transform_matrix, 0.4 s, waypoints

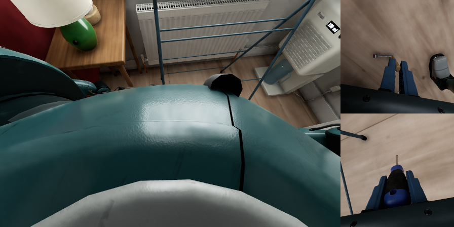R 342 -307 205, 30 -36 -88, -92 -36 -16, 32. L 226 368 275, -15 -15 -98, -37 -91 19, 9. Base. Head 18 69. Camera 83 17 918, 34 11 -93, 31 -95 0
right matrix: 0.264 -0.918 0.297 0.342 -0.858 -0.364 -0.362 -0.307 0.440 -0.159 -0.884 0.205; gripper: 0.032
left matrix: 0.916 -0.370 -0.152 0.226 -0.391 -0.909 -0.146 0.368 -0.084 0.193 -0.978 0.275; gripper: 0.009
base: 0.000 0.000 0.000
head: 0.313 1.200

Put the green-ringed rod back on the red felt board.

right matrix: 0.264 -0.918 0.298 0.342 -0.858 -0.364 -0.362 -0.307 0.441 -0.160 -0.883 0.205; gripper: 0.000
left matrix: 0.917 -0.370 -0.153 0.227 -0.391 -0.909 -0.146 0.367 -0.085 0.193 -0.977 0.275; gripper: 0.000
base: 0.000 -0.001 0.000
head: 0.314 1.200
